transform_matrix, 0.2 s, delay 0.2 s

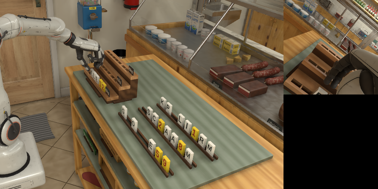R 531 318 114, 20 0 -98, 98 6 20, 25, tips 21 44 177, 34 89 178, 9 91 178, -14 57 93, -30 55 83. Base. Camera 86 -1033 784, 42 75 -51, 89 -45 6
matrix: -0.060 0.978 0.202 0.531 0.998 0.061 0.005 0.318 -0.007 0.202 -0.979 0.114; gripper: 0.025; thumb: 0.021 0.044 0.177; index: 0.034 0.089 0.178; middle: 0.009 0.091 0.178; ring: -0.014 0.057 0.093; little: -0.030 0.055 0.083
base: 0.000 0.000 0.000

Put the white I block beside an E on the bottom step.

matrix: -0.052 0.977 0.207 0.538 0.999 0.052 0.003 0.240 -0.008 0.207 -0.978 0.159; thumb: 0.021 0.043 0.177; middle: 0.009 0.090 0.178; ring: -0.014 0.057 0.094; little: -0.030 0.056 0.085
